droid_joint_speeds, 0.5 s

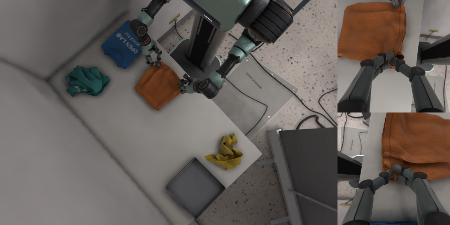R joints -30 -5 106 31 -73 -13, 260 -84 46, 10 56 -82, 99 0 12, 0, tips 0 -8 145, 12 7 147, -12 13 145. L joints -29 -3 112 30 -81 -7, 266 103 75, 6 -53 -85, -100 0 -7, 0, tips 0 1 144, 12 -8 148, -12 -13 145. Torso joints 888. Base. Camera 534 230 1322, -8 -7 -99, -65 76 0

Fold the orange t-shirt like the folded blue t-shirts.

[-0.01, -0.01, -0.05, 0.02, 0.07, -0.06, 1.00, 0.000, 0.000, 0.000, 0.000, 0.000, 0.000, 0.000, 0.000, 0.000, 0.01, 0.00, 0.00, 0.00, -0.01, 0.01, 1.00, 0.000, 0.000, 0.000, 0.000, 0.000, 0.000, 0.000, 0.000, 0.000, 0.000, 0.000, 0.000, 0.000]
